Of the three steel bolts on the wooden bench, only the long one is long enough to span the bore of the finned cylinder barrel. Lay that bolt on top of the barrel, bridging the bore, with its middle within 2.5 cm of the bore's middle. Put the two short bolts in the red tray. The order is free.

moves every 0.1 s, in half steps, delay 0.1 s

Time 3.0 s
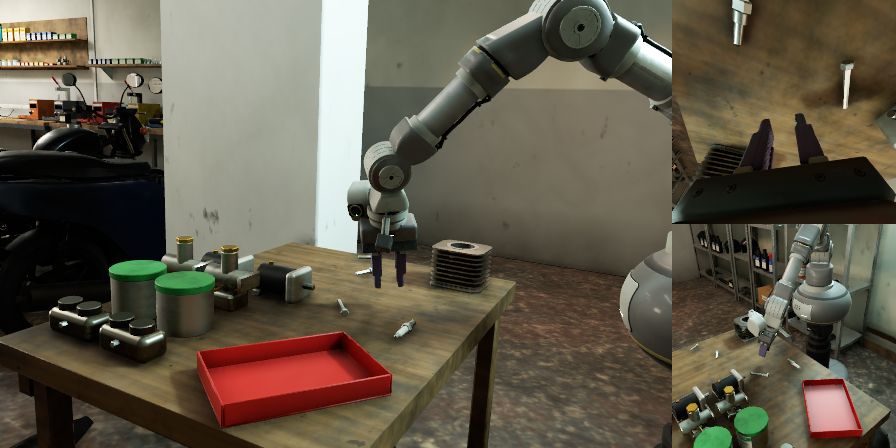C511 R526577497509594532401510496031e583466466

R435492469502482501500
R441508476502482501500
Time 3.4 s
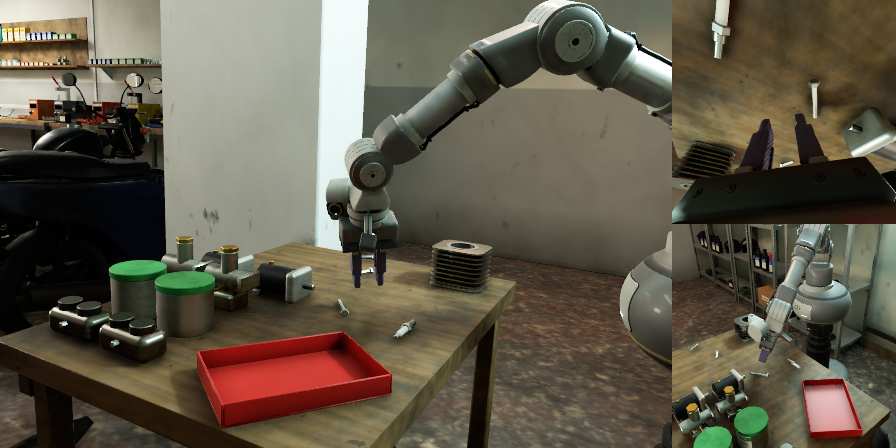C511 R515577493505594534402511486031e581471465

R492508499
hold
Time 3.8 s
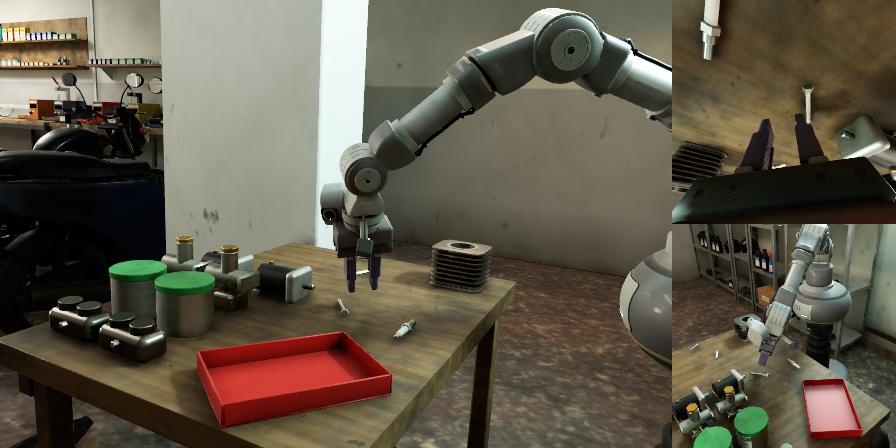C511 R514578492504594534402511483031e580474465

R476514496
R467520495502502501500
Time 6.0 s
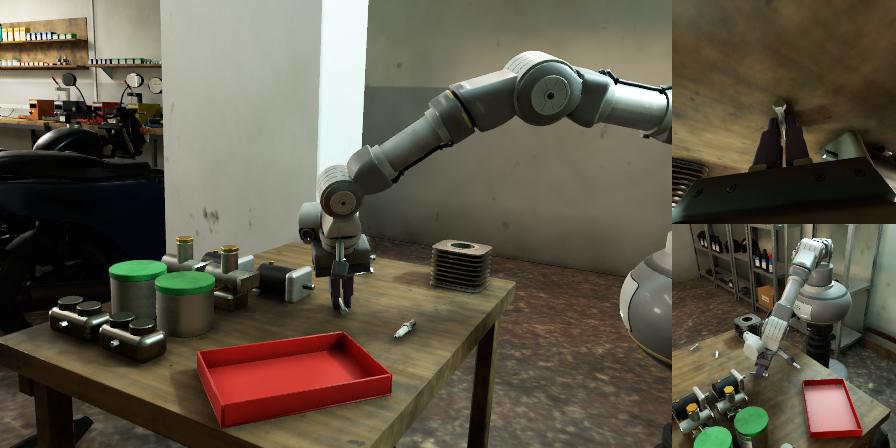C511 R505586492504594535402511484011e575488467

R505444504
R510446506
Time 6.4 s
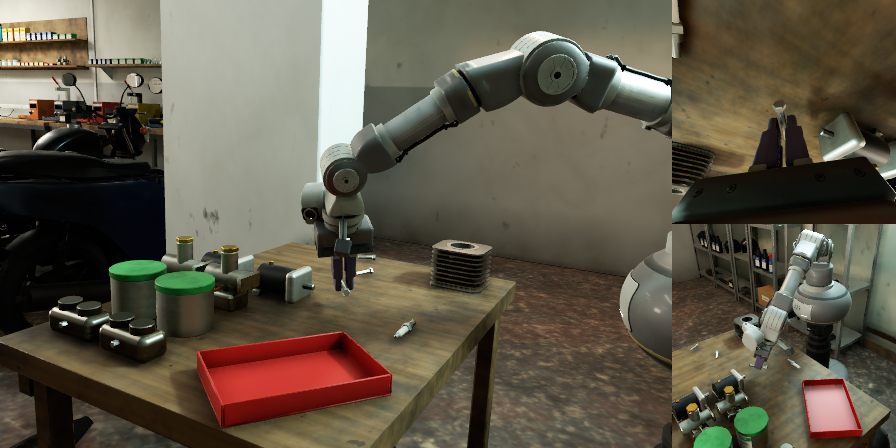C511 R506578493504594535402510484011e577482467

hold
hold
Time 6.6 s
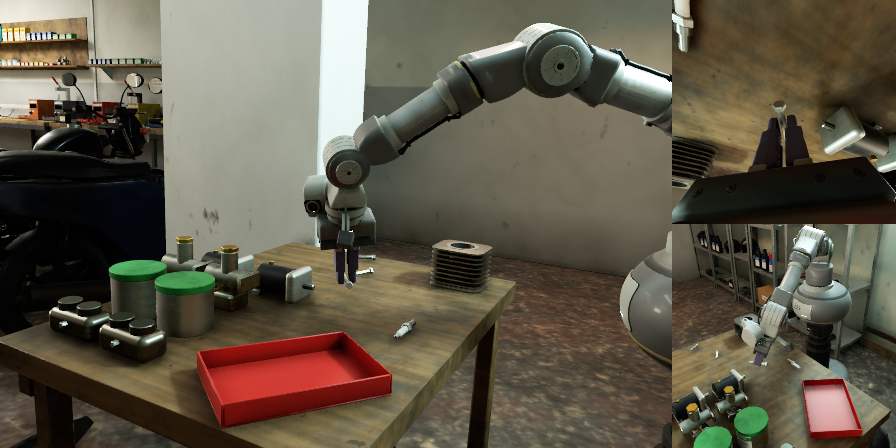C511 R506575494504594535402510484011e578479467

hold
R508486507500492506500
R518474518500484511500
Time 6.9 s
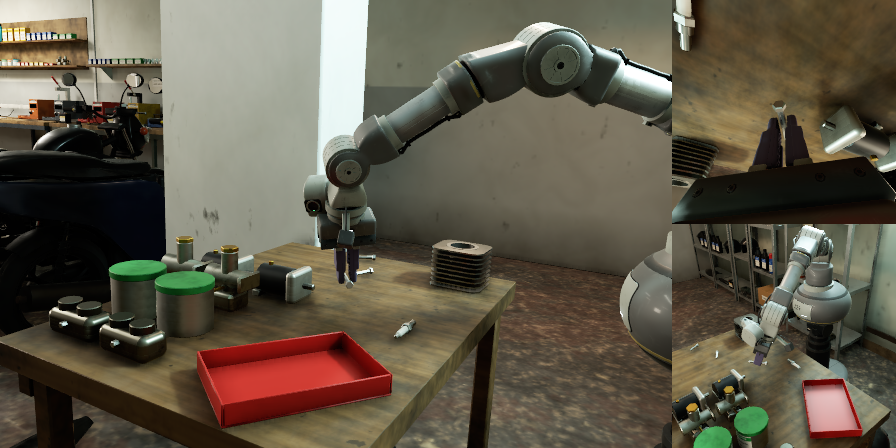C511 R507575494504594535402511483011e578478467

R538462533500476517500
R555460544497470518500
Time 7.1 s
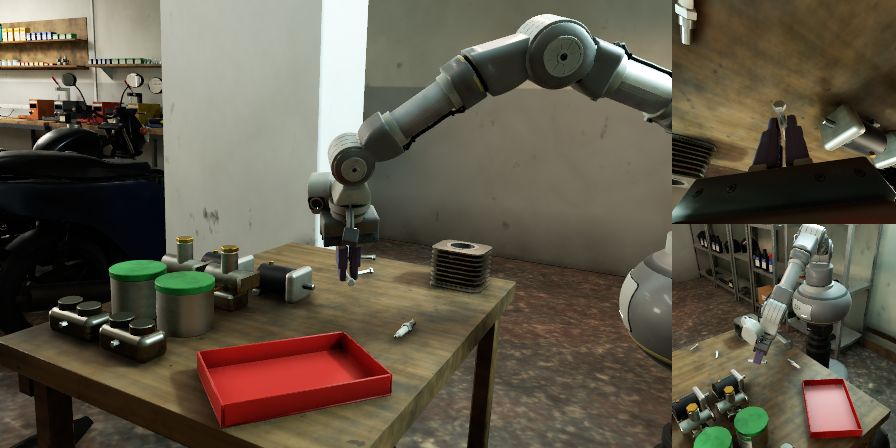C511 R508574495500594535402508480011e579474467

R575460554495466517500
R587460562495464513500
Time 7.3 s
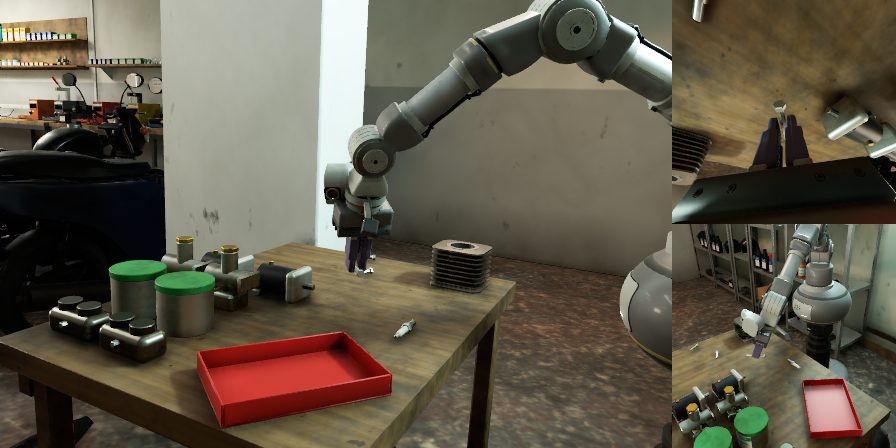C511 R512570499491594534404502471011e584464468

R596464567494464510500
R598468568493464506500
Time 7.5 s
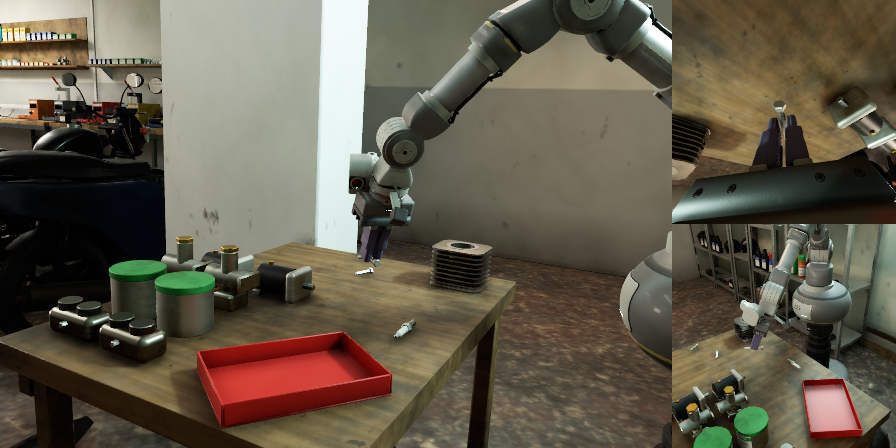C511 R519567505483593531408496460011e589454472

R599470569495462502500
R599470569497462501500
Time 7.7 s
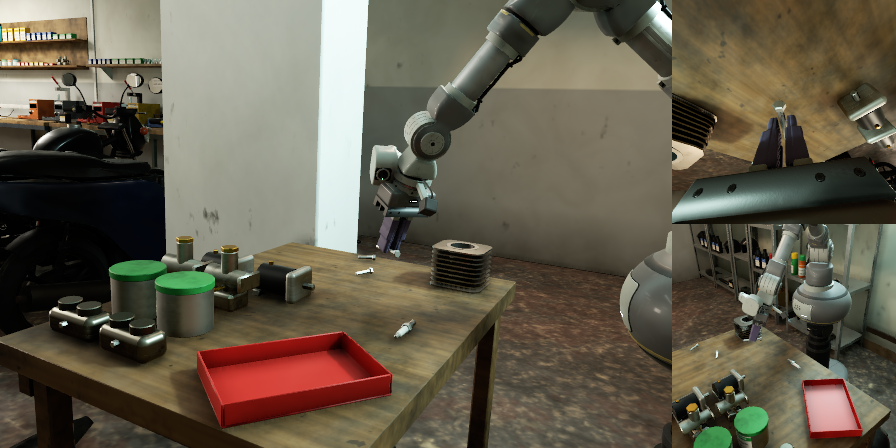C511 R528564511477593527414493450011e595446478

R599472569501462498500
R601476571504462495500
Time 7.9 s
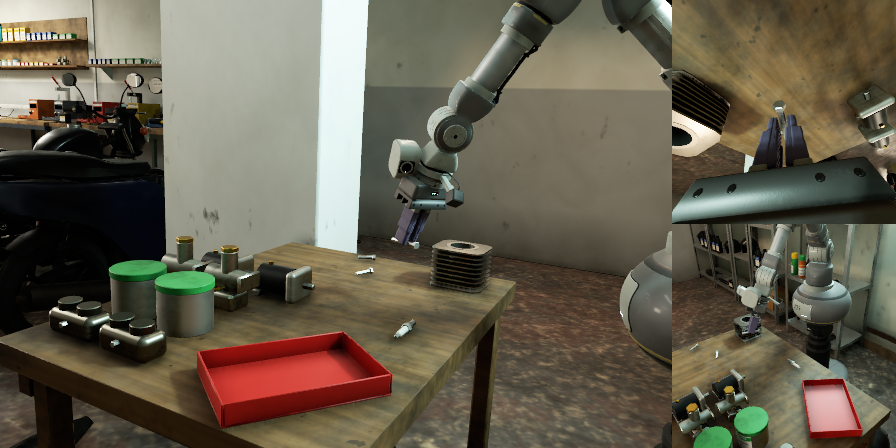C511 R537561517473593524421492440011e602440485

R602480574507462492500
R602484574510464491500
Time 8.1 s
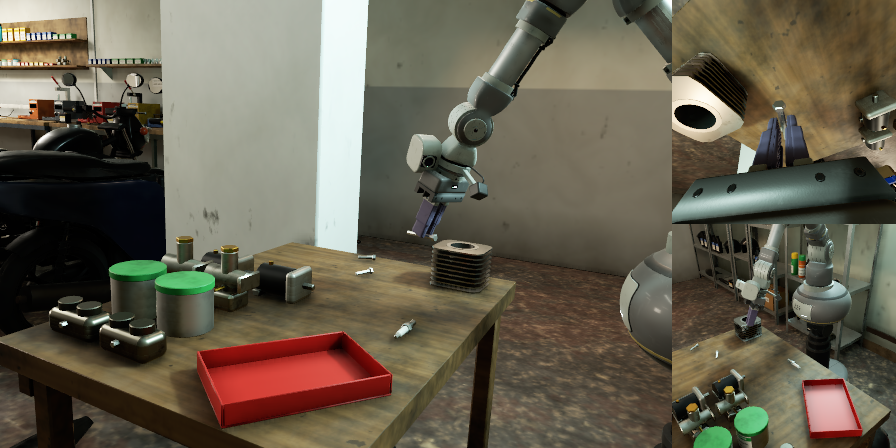C511 R546559523471593521428494431011e608435492

R593492568512466487500
R580502558514468486500
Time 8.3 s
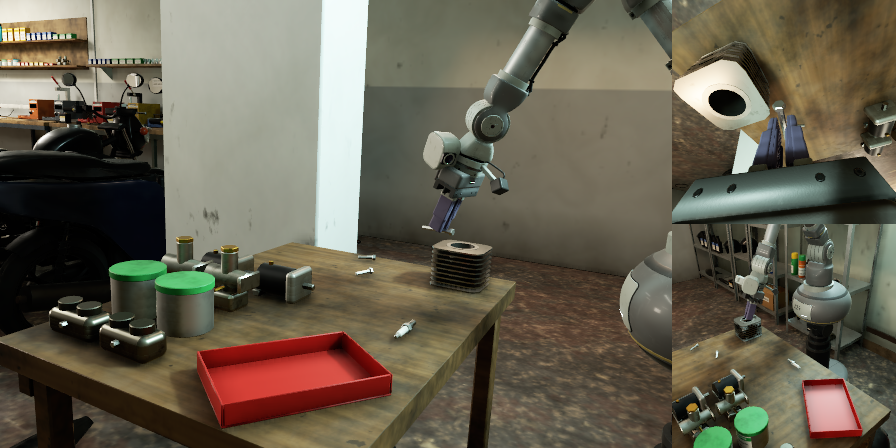C511 R555557530470593521437497422011e614432498

R556514542514472486500
R537522526512478487500
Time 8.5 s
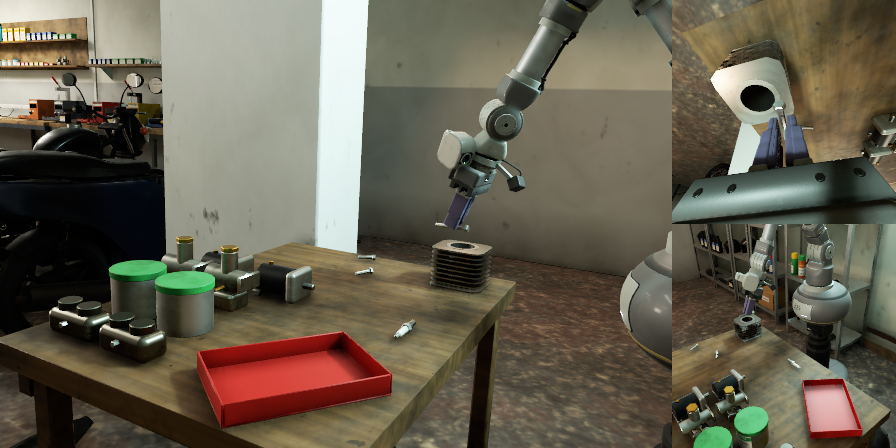C511 R562557535472593522445503416011e618430501

R518518514507488492500
R507508505
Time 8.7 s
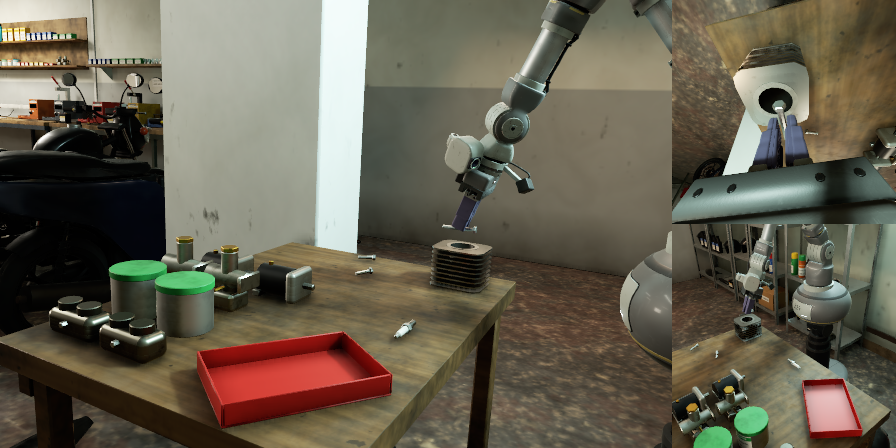C511 R566559538474594523452508413011e617431502

hold
hold
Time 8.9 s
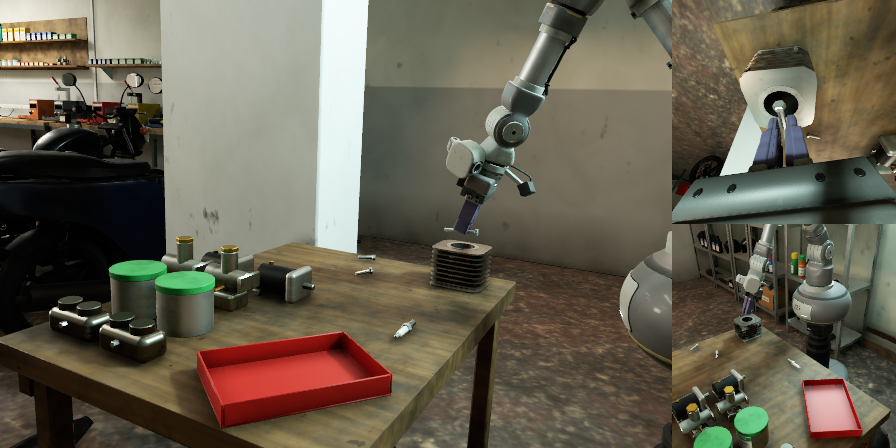C511 R567560539474594524454510412011e616431501

hold
R506512502
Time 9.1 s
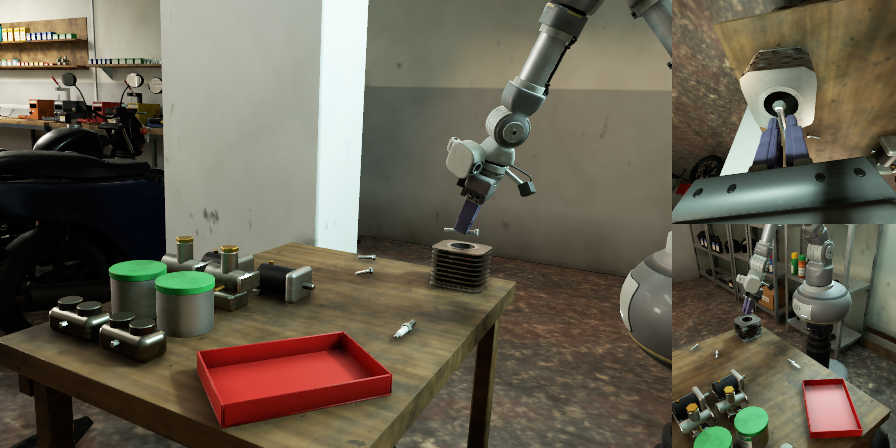C511 R567560539474594524454510412011e616431501

R509524504
R509532504
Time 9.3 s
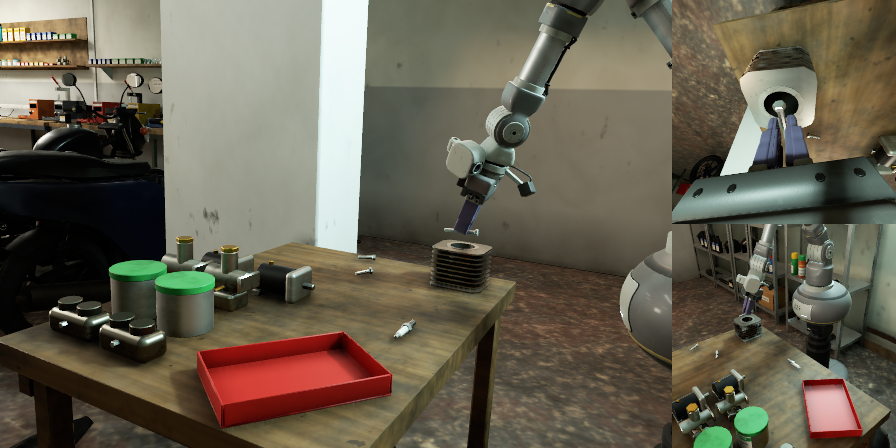C511 R567560539474594524454510412011e616432501

R506528502
R504520502
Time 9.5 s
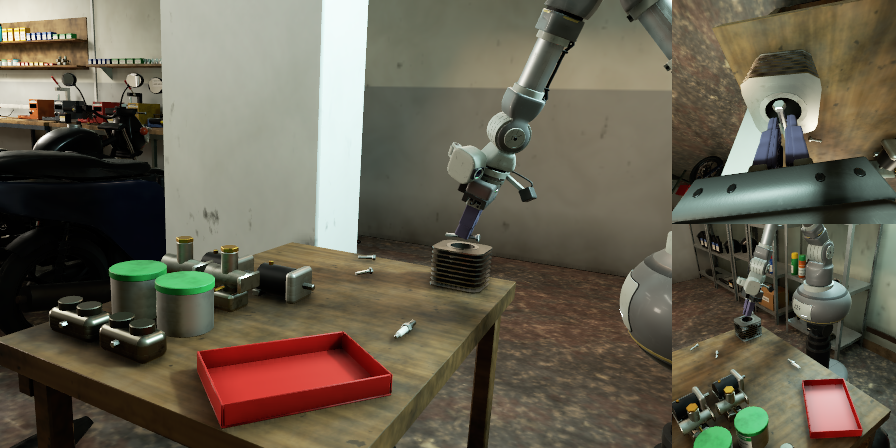C511 R568564539475594524454510412011e612434501

R502512501
R500506500
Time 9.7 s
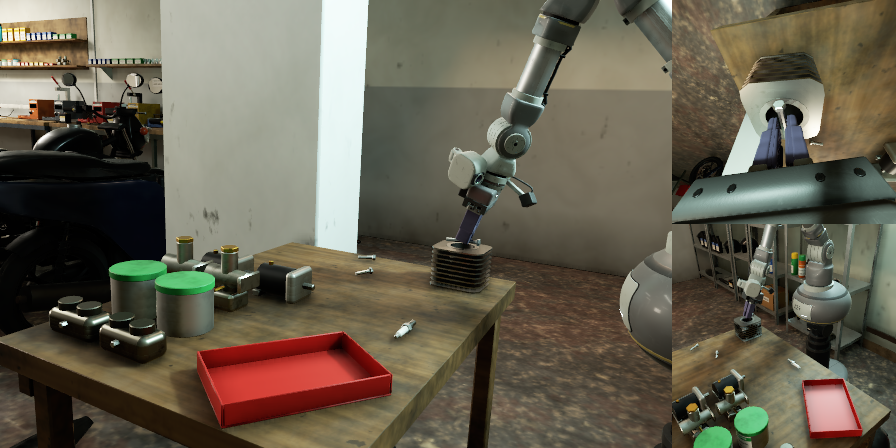C511 R568566540475594524454510412011e611435501

R500502500500500500520
hold
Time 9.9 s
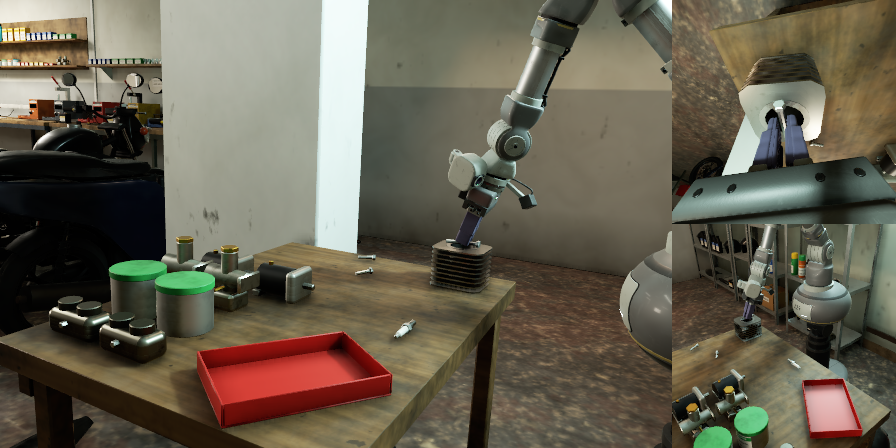C511 R568566540474594524454510412011e610435501

hold
hold
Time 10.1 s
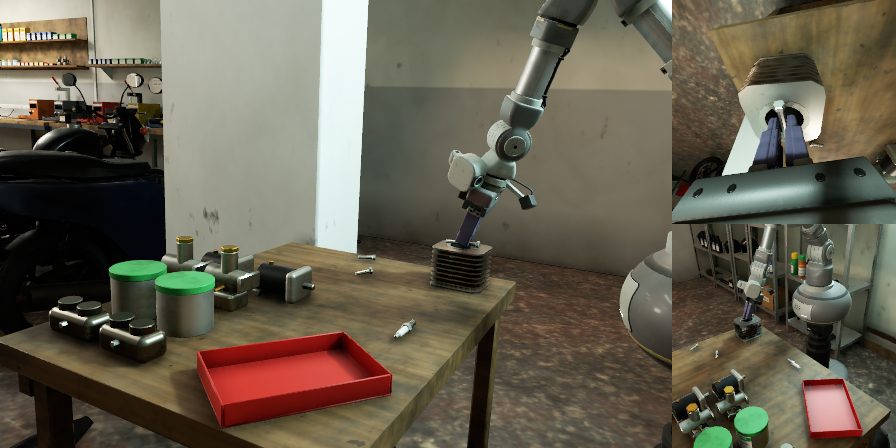C511 R568567540474594524454510412011e610435501

hold
hold
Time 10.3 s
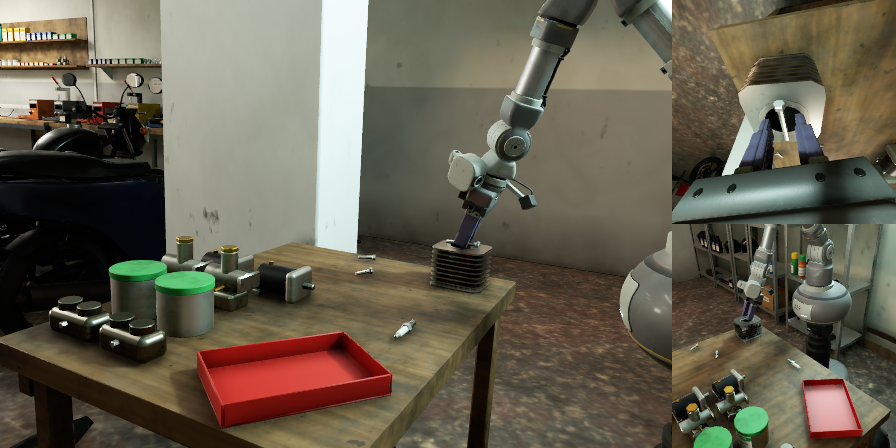C511 R568567540475594524454510412031e610435501

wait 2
R497486503
R493472508500498500500
R477464525499494502500
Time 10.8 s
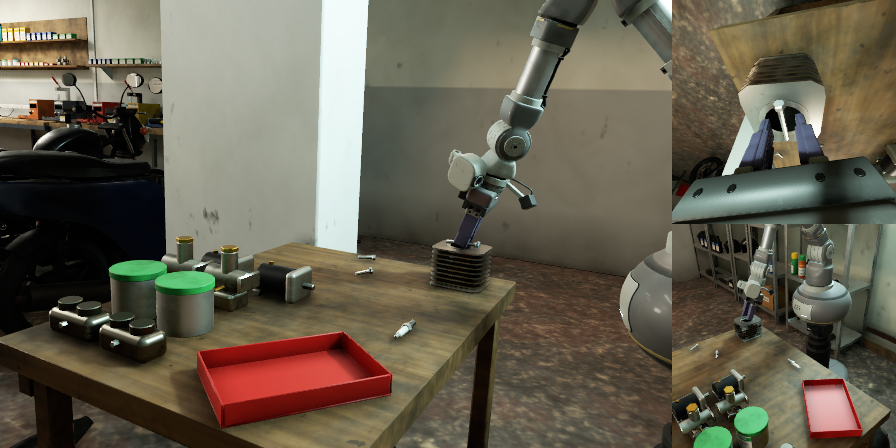C511 R568566540475594524454510412031e611435501

R460468546499490502500
R437482569497486503500
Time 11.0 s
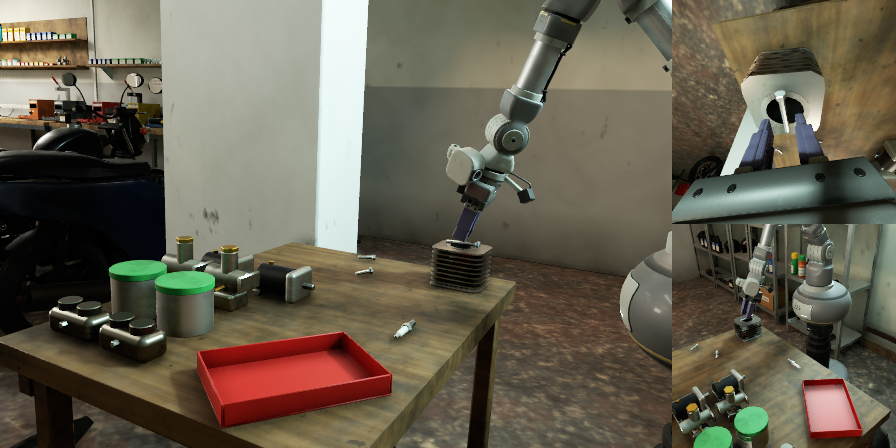C511 R567563541474594524455510411031e614433503

R425498584493482506500
R417510593490482509500e534566645
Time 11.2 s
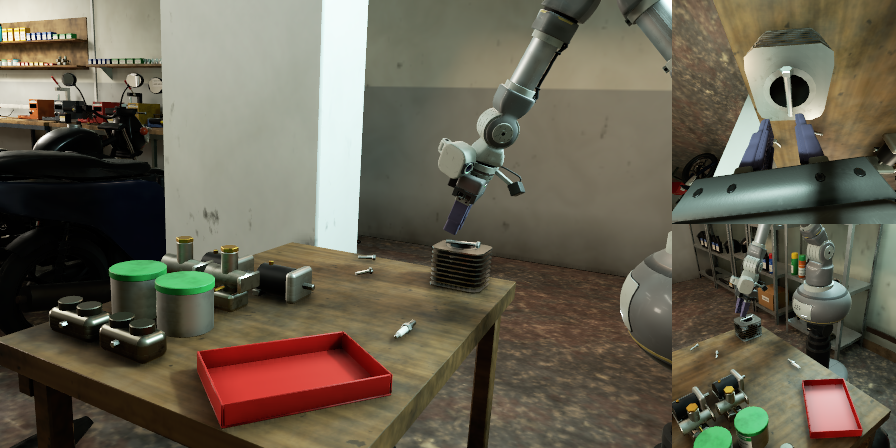C511 R562561547473594523459510409031e617434511

R416520595490482509500e531586647
R414528594487484510500e526602638
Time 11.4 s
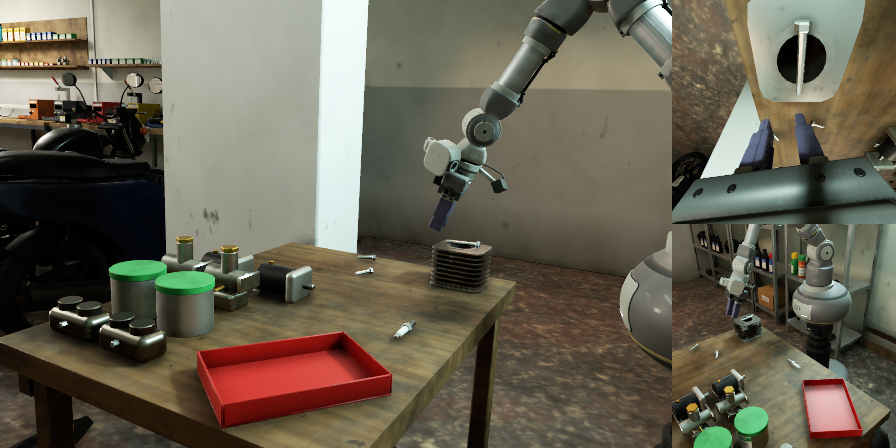C511 R554562555470594518464507407031e619440523

R415532591485484509500e517616623
R414538588486486507500e504630606
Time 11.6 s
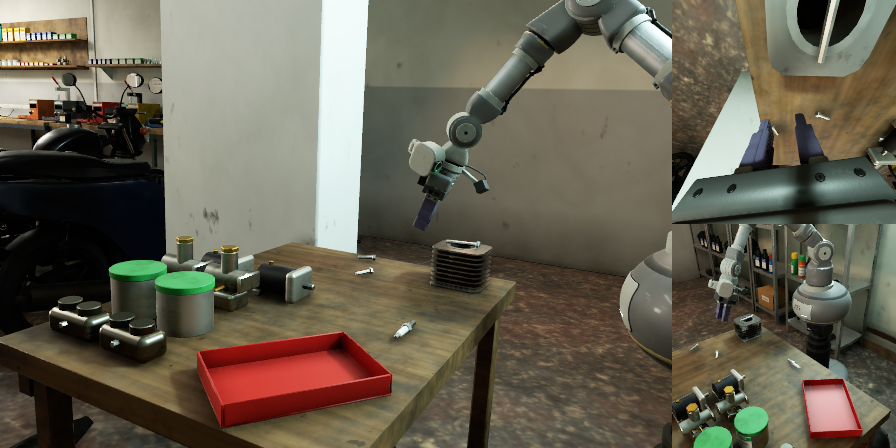C511 R547564563468594513469503405031e621448536

R416542584486486507500e493640586
R426548571485486505500
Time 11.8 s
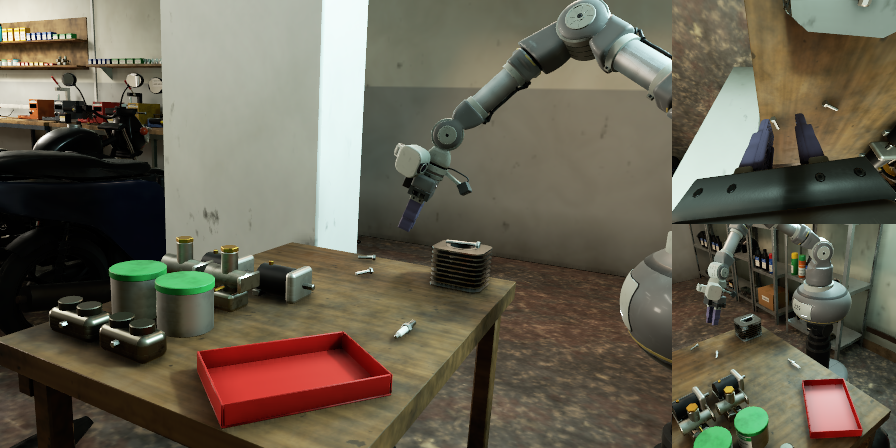C511 R539567571466594507473498404031e622459546

R438548557483486504500
R456544534486488503500
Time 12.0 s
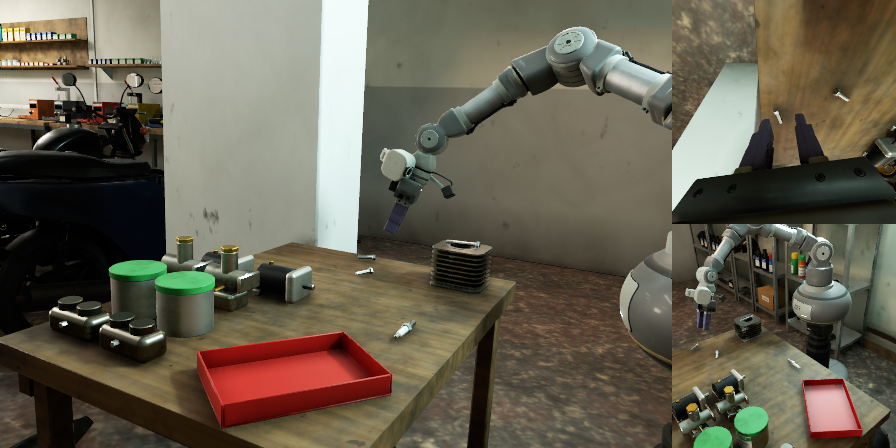C511 R532571578465594502477493403031e620472552

R470538516488492502500
R483526504
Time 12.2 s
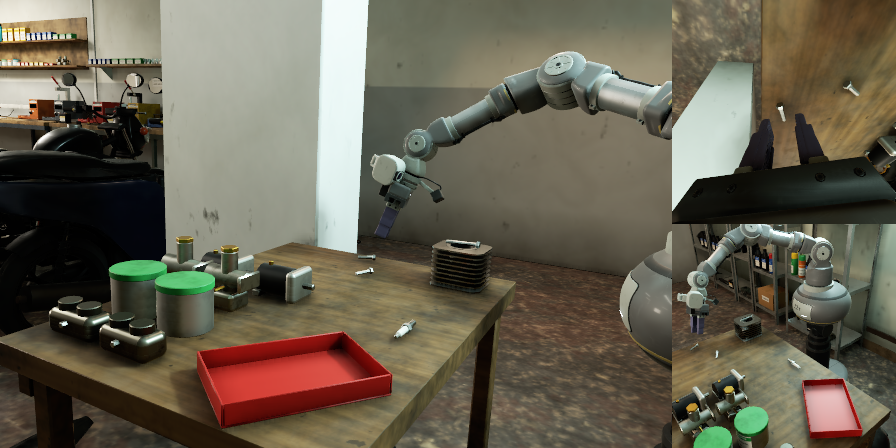C511 R527575582464593495481488403031e618483555

R492512499497498501500
hold
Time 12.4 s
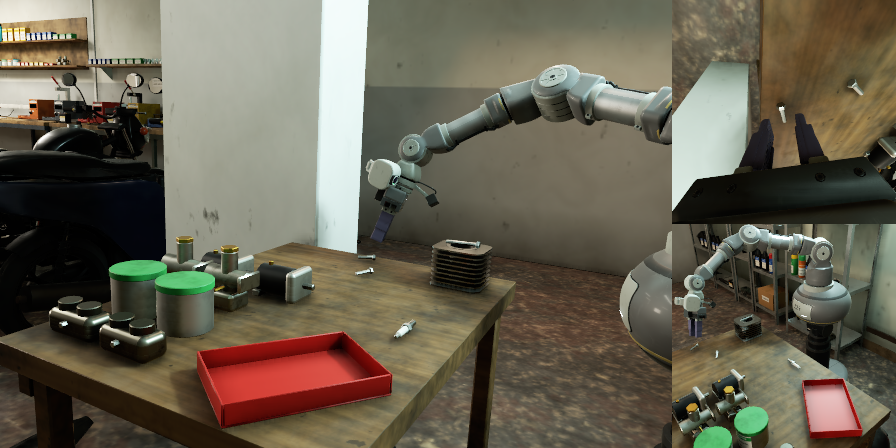C511 R526578583464593492483485403031e617488556

hold
R500500500
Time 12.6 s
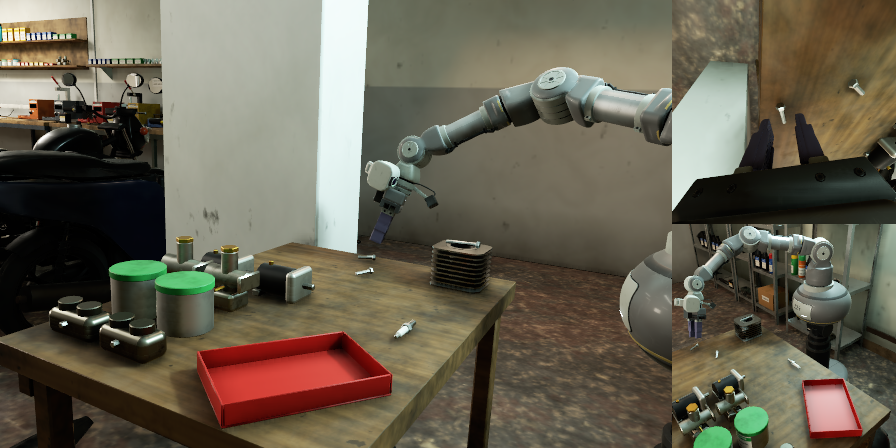C511 R525578583464593492483485403031e616489556

R500502500
R496516500
R493532501500502500500
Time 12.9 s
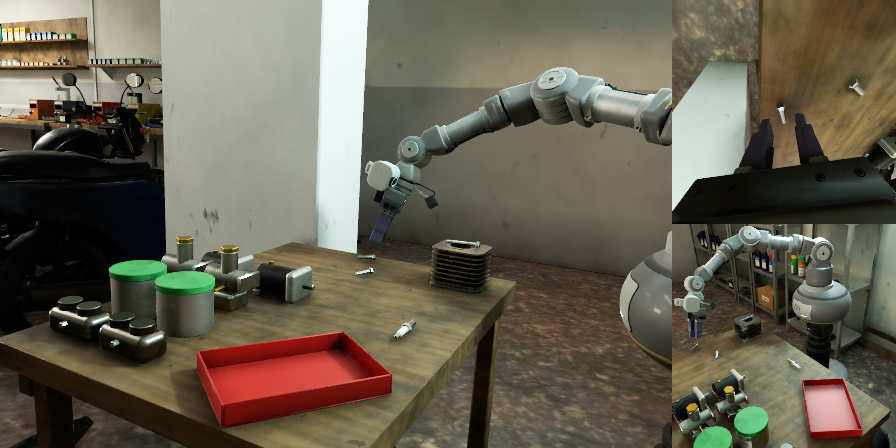C511 R525578583464593492483485403031e616489556

R488544502
R487544499
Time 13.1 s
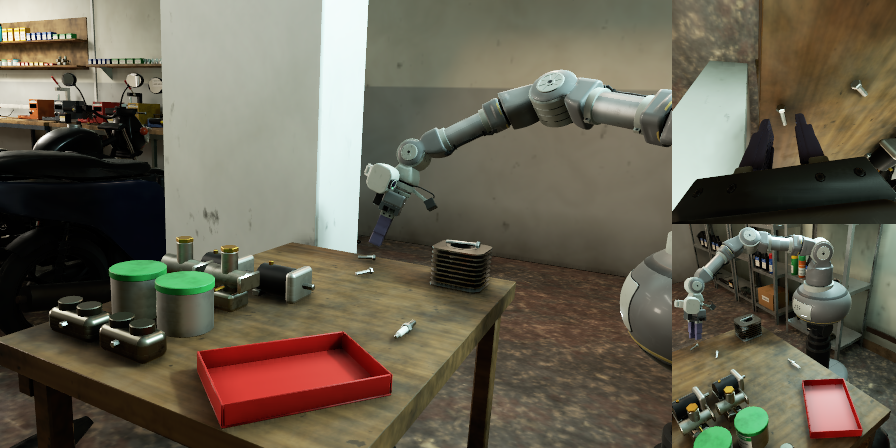C511 R525581583464593492483485403031e615491555

R488534497502502501500
R492522499
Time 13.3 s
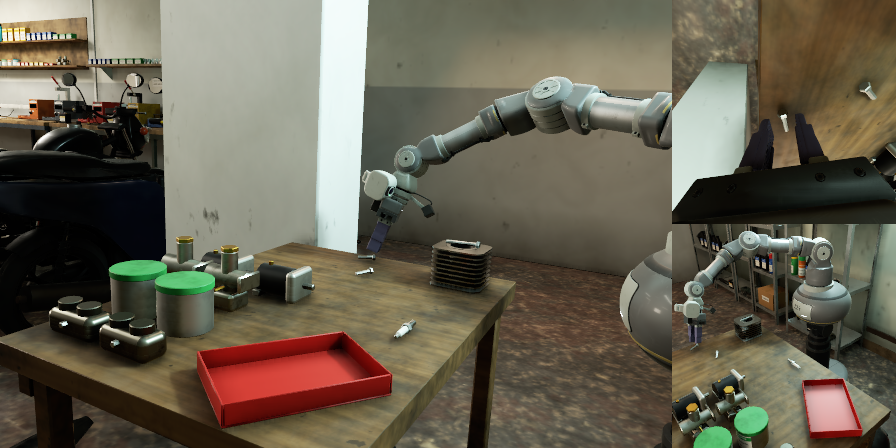C511 R523585583464593492483485403031e614494555

R496510498
R498504499
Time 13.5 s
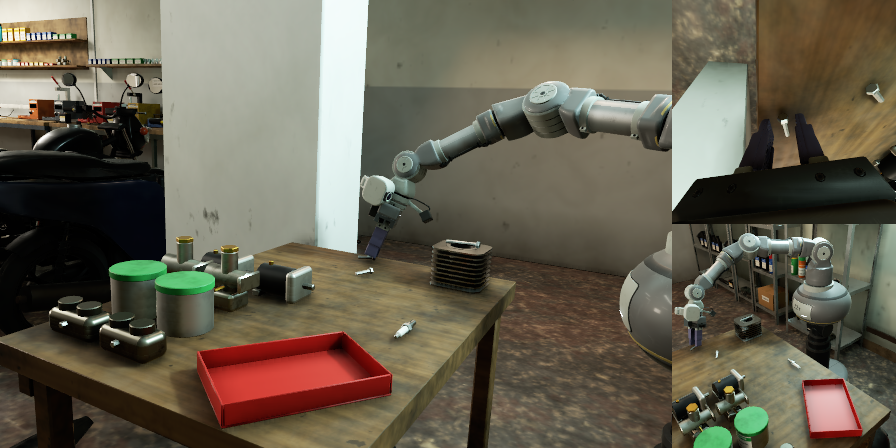C511 R522588583464593493482485403031e612496554

hold
R498502499500500500469
hold
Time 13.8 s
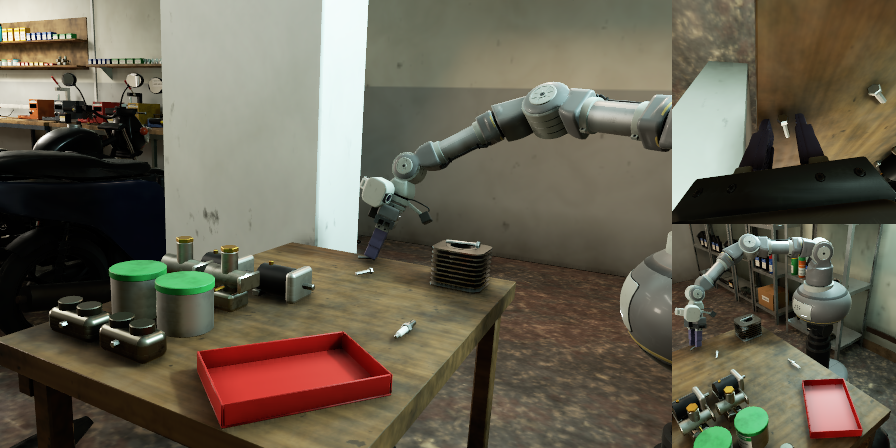C511 R522588583464593493482486403031e612496554

hold
hold
hold
